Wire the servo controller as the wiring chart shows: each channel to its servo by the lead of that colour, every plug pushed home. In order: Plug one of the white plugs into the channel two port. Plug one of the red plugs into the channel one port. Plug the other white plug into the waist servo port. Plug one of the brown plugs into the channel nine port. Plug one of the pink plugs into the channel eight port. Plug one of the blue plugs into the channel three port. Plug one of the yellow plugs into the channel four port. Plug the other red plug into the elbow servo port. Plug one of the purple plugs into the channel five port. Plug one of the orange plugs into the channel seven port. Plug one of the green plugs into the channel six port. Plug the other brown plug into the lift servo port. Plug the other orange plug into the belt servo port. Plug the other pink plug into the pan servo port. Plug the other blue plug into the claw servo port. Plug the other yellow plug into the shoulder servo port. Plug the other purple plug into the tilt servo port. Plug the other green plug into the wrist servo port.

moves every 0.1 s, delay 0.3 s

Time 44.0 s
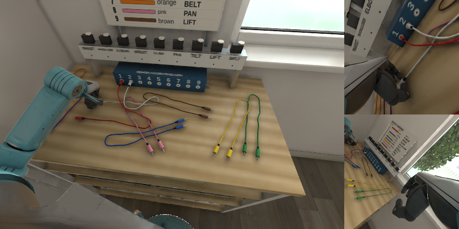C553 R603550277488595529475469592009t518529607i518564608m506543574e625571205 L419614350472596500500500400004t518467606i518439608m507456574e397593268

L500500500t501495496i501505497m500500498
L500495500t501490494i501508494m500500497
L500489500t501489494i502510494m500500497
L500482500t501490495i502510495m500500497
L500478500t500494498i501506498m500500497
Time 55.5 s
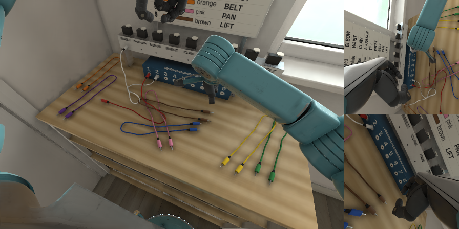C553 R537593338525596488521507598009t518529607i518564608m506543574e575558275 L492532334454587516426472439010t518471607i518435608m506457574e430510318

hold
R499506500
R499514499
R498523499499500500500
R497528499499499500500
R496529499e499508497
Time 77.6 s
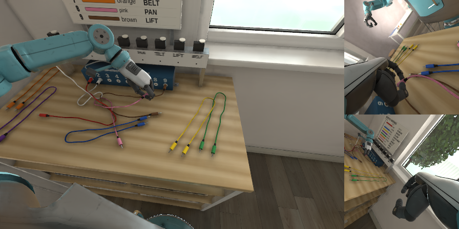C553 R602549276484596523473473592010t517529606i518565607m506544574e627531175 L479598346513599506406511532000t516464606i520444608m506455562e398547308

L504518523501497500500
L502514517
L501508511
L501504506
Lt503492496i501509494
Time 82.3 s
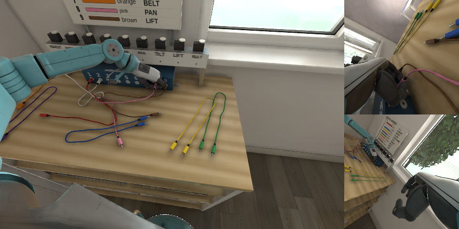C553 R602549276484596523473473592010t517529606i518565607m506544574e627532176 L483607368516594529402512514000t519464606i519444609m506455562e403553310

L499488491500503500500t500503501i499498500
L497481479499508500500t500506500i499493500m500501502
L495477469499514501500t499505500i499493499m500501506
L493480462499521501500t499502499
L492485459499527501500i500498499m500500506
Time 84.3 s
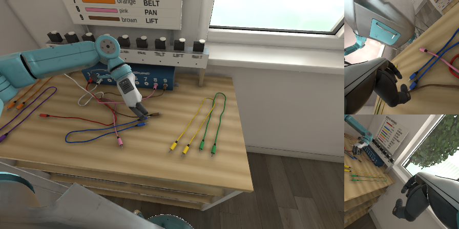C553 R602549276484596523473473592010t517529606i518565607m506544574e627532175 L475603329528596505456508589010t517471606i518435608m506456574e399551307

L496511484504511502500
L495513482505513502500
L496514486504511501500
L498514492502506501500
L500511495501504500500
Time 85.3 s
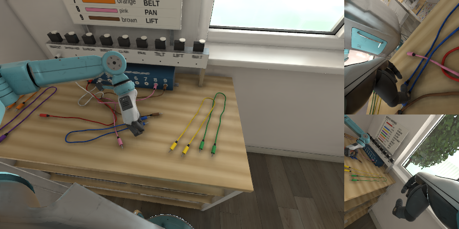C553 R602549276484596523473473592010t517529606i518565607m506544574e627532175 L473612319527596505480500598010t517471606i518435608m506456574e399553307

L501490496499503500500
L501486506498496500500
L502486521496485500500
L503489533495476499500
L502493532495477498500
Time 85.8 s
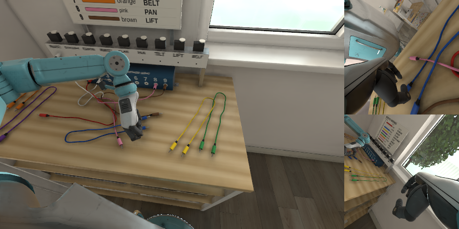C553 R602549276484596523473473592010t517529606i518565607m506544574e627532175 L474608315528596502488501599010t517471606i518435608m506456574e400551308

L501496524496483498500
L501498513498490499500
L500499506
hold
hold
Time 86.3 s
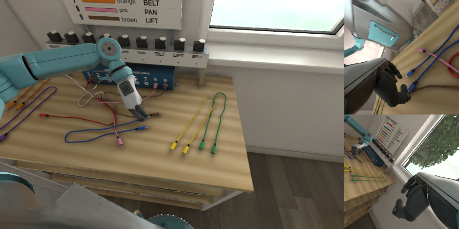C553 R602549276484596523473473592010t517529606i518565607m506544574e627532175 L475604328529596504457509590010t517471606i518436608m506456574e399551308

hold
L500505499501500501500t500499500i500501500
L500511499502501501500t501495499i501504498m500500499
L499515499t500499500i500501500m500500501
L499516499501501500500t501495498i501505498m500500499
L500513498501502500500t500500501i500500501m500500501
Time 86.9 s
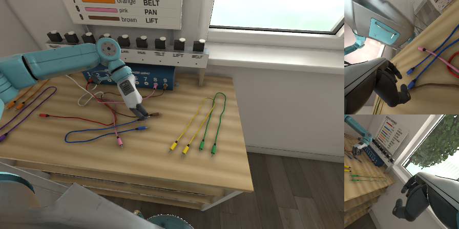C553 R602549276484596523473473592010t517529606i518565607m506544574e627532175 L475606329528596505457508590008t518470606i518437607m506456574e399552307

L501509497500504500500t500499500i500502500m500500499
L502505496500505501500t499502501i499498501m500500501
L502503496500504501500
L501503497500503500500
L500503498
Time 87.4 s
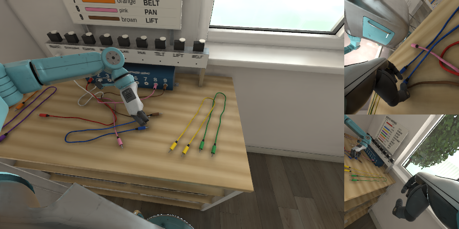C553 R602549276484596523473473592010t517529606i518565607m506544574e627532175 L475612327528596505461507592005t518467606i518439607m506456574e401554308

L500503499
hold
hold
Li500500501
Lt500495500i500504500
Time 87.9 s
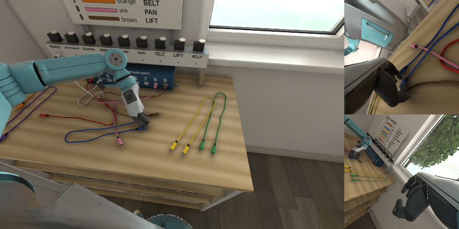C553 R602549276484596523473473592010t517529606i518565607m506544574e627532175 L476612327528596504464507593007t517469606i518438607m506456574e401554308

L498503499
Li501505500
L497503499i500504500
Lt500501500i500502501
Lt501499498i501503498m500500499
Lt502493495i502507495m500500497
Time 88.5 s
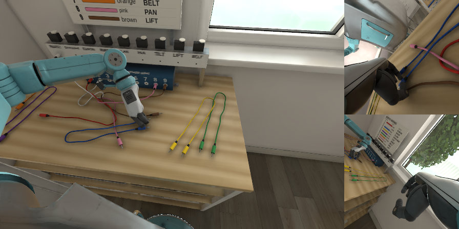C553 R602549276484596523473473592010t517529606i518565607m506544574e627532175 L475612326528596504464507593000t517465607i518442608m506456574e401554308

Lt502489493i502510493
L499499499i501509495m500500497e499495501
L499493499t502487494i502511495m500500497
L500485500t501489495i502509496m500500497
L500479501t501493497i501506498m500500497
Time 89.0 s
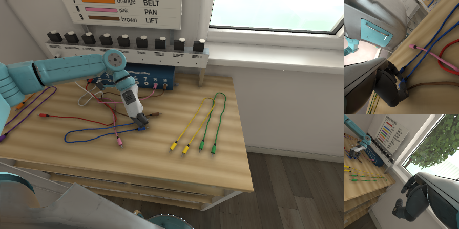C553 R602549276484596523473473592010t517529606i518565607m506544574e627532175 L475613326528596504464507593001t518465606i519443607m506456571e401554308

L500479500t500495497i499505497m500500497
L500483500i500505497m500500497
L500489500m500500497
Lm500500497
hold
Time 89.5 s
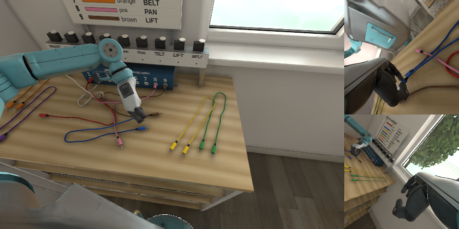C553 R602549276484596523473473592010t517529606i518565607m506544574e627532175 L475603326528596504464507593001t518465606i518443608m506456567e399550308

hold
L494504499501504500500m500499499
L487509497502509501500
L479514496504513501500
L476517495505515501500
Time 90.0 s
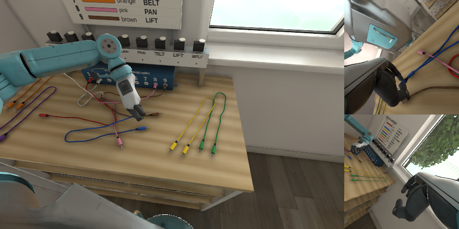C553 R602549276484596523473473592010t517529606i518565607m506544574e627532175 L474603326528596504466506594001t518465606i519443607m507456564e399550308

L481517496504513501500
L489515498502508501500
L496511499
L499508500
hold
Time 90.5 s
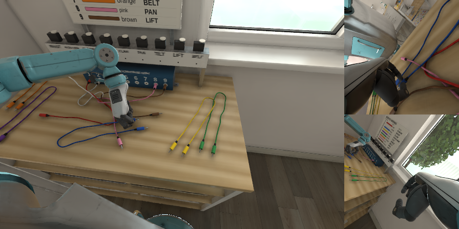C553 R602549276484596523473473592010t517529606i518565607m506544574e627532175 L464611324527596504487500599001t518465606i519443607m506455563e397551306

L500502500
Lt501493497i501506497
Lt501492496i501507497
Lt501493497i501506497
Lt500498499i500502499
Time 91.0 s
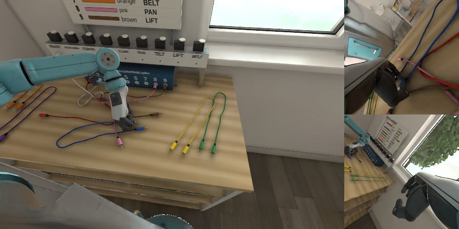C553 R602549276484596523473473592010t517529606i518565607m506544574e627532175 L464612324527596504487499599001t517465606i519443607m506455563e397552306

Lt500501500i500499500
Lt500502500
Lt500503500i500497500
Lt500503501i500497500
Lt500502500
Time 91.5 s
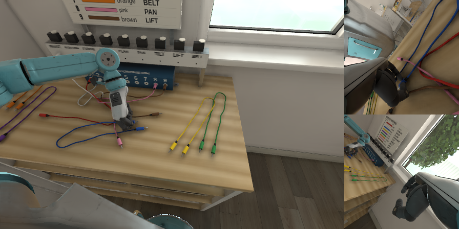C553 R602549276484596523473473592010t517529606i518565607m506544574e627532175 L464613324527596504487499599002t517466606i519442607m506455563e397552306

Lt501500500i499498500m500501505
Lt500499500i499498501m500502507
L499500500m500502508
Lm500500506
L498500500
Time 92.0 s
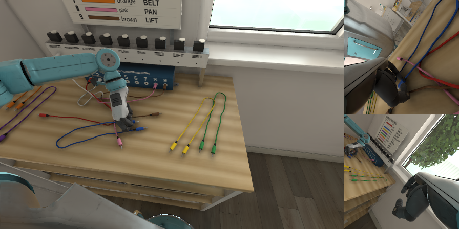C553 R602549276484596523473473592010t517529606i518565607m506544574e627532175 L464613324527596504487500599006t518469606i518439607m506456567e397552306

hold
Lm500500502
hold
hold
Lt500495500i500505500
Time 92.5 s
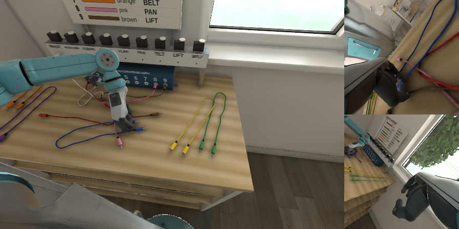C553 R602549276484596523473473592010t517529606i518565607m506544574e627532175 L463613324527596504487500599006t517468606i518438608m507457573e397552305

L500501500
Li501505500
Lt500502499i500501499
Lt501498498i501505497m500500498
Lt502492495i502509494m500500497
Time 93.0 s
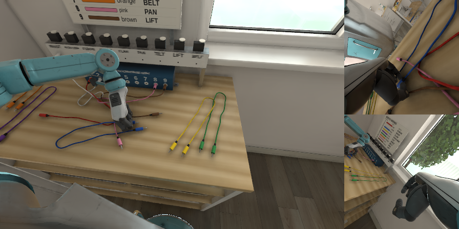C553 R602549276484596523473473592010t517529606i518565607m506544574e627532175 L463613324527596504487500599001t517465607i518441609m507457574e397552305

Lt501488494i502511494m500500497
L500499500m500500497
L500495500i502512494m500500497
L500489500t501488494m500500497
L500482500m500500497
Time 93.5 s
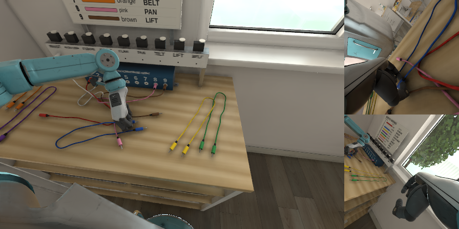C553 R602549276484596523473473592010t517529606i518565607m506544574e627532175 L463613324527596504487500599000t518464606i518443607m507457571e397552305

L500478500m500500497
L500480500e498490500
L500486500m500500497
L500493500
hold
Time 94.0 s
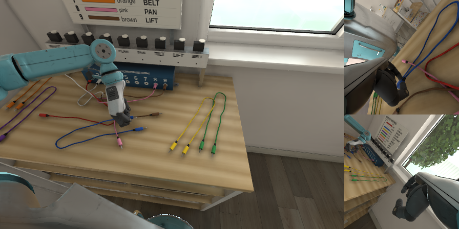C553 R602549276484596523473473592010t517529606i518565607m506544574e627532175 L463604324527596504487499599000t518464606i518443608m507457566e396549305

Lm500499498
hold
L499500501500499500500
L496498504500495500500
L492496508501490500500
L485493514502482501500
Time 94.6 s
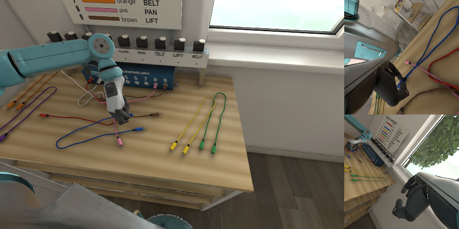C553 R602549276484596523473473592010t517529606i518565607m506544574e627532175 L463603324527596504487499599000t518464606i518443608m507456563e396548305

L479491519503475502500
L476490523504470502500
L475490525504468503500
L474491526503468503500t501488494i503513493m500499500
L473494527503468503500
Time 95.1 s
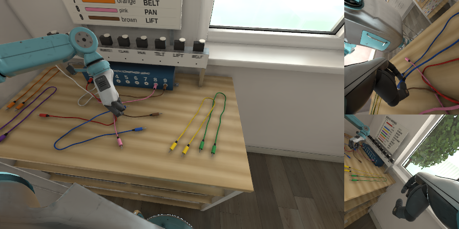C553 R602549276484596523473473592010t517529606i518565607m506544574e627532175 L456599331522596515457496590000t518464606i518443608m507456563e390545300

L472499528502467504500
L472503528502468504500
L473505528501469504500
L475507529501471504500
L482510528501478503500
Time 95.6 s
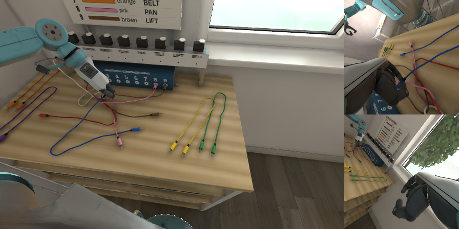C553 R602549276484596523473473592010t517529606i518565607m506544574e627532175 L439597347500596528412487545000t518464606i518443608m507455563e381541289

L489514527501486502500
L496517526500493501500
L501518523500498501500
L503514517
L502509511e507500508
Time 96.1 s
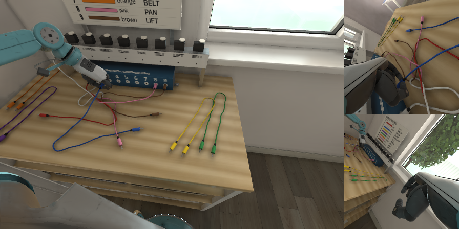C553 R602549276484596523473473592010t517529606i518565607m506544574e627532175 L430603362486596525402483512000t518464606i518443608m507455563e384543293

L500504505e503498504
L500501502501500500500
hold
hold
hold
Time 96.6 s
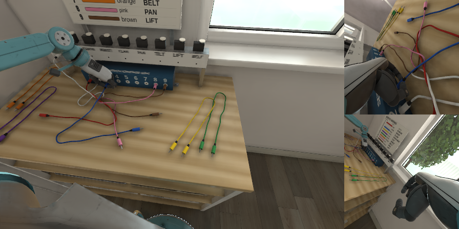C553 R602549276484596523473473592010t517529606i518565607m506544574e627532175 L430607367486596526402482512000t518464606i518443608m507455563e387544297

hold
L499500501
L498500502
L498500503
L499500504
L501500504
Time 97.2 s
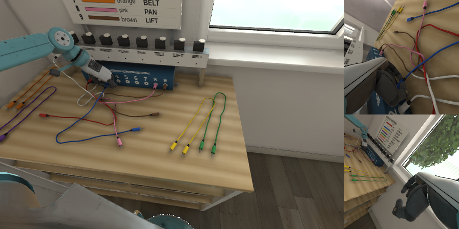C553 R602549276484596523473473592010t517529606i518565607m506544574e627532175 L430607368486595526402482511000t518464606i518443608m507455563e387544297

L501500504
L500500504i503513491
L500500503
L500500503
hold
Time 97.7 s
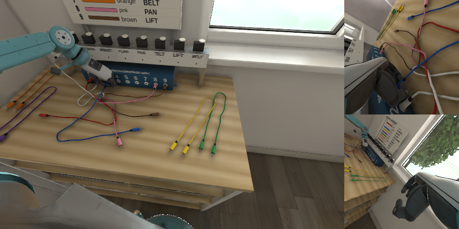C553 R602549276484596523473473592010t517529606i518565607m506544574e627532175 L430607370486596526402482512000t518464606i518443608m507455563e389545299

hold
hold
L500499503t502483490i504518487
L500499505t502481488i505519485
L500499507t502480488i505520485
L500500508500501500500
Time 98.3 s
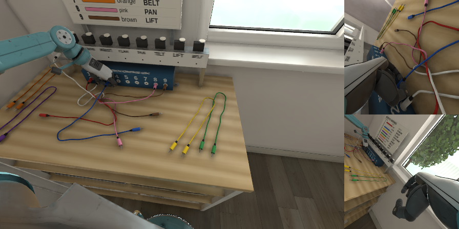C553 R602549276484596523473473592010t517529606i518565607m506544574e627532175 L430608370486596526402482512000t518464606i518443608m507455563e389545299

L499499509
L499499510
L500499510
L500500508501499500500
hold
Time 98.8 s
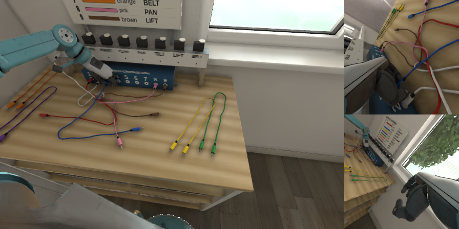C553 R602549276484596524473473592010t517529606i518565607m506544574e627532176 L430608373486596525402482513000t518463605i518443608m507455563e391546302

hold
hold
L500500503t500490495i502512493
L500500500500500500500t499500500i500501500
Lt500501500i499499500
L500500498t499501500i495498500
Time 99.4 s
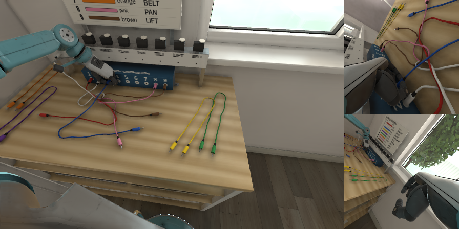C553 R602549276484596524473473592010t517529606i518565607m506544574e627532176 L430608374486596526402482513000t518463605i518443608m507455563e392546302

L501494495500498500500t500502501i499498500
L503487489500496500500t500503500i499498500
L508480478500489500500t500506501i499494499m500501504
L515476467500482500500t499504501m500501506
L522479459500474499500t499502500m500500506
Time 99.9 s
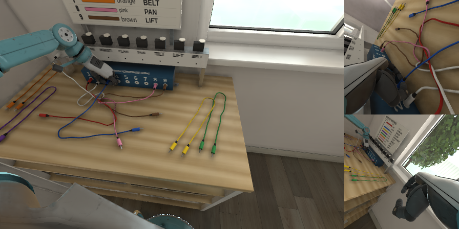C553 R602549276484596523473473592010t517529606i518565607m506544574e627532175 L430606371485595526402482511003t518466606i519441609m507455563e389544299

L527485457500469498500m500500506
L531492462500466498500m499500505
L532496467500465498500m499501504
L533499471500465499500
L533500474501465499500m500500502
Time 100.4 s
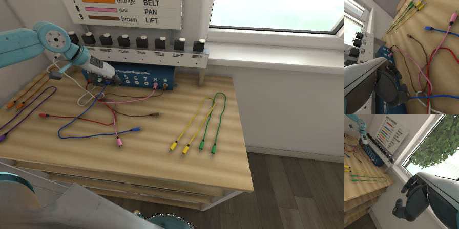C553 R602549276484596523473473592010t517529606i518565607m506544574e627532175 L441596353476595518407482469010t518470606i518435608m507456571e380539287

L533500475501465499500
L532500475501465499500e531510536
L532500474502465499500
L532499474502465500500
L532500473501465500500e560512541
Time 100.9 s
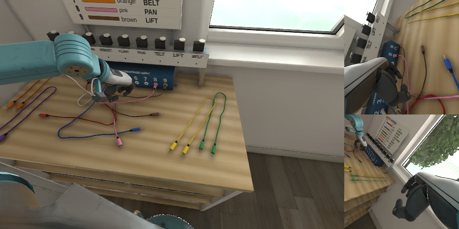C553 R602549276485596523473473592010t517529606i518565607m506544574e627531175 L458596337471596502443484419010t517470606i518435608m506456574e389544299

L533501474501465500500e565499538
L533500474500465501500e568479533
L532500473500465501500e569467525
L531499473501464502500e568468516
L531500474501464502500e563475508
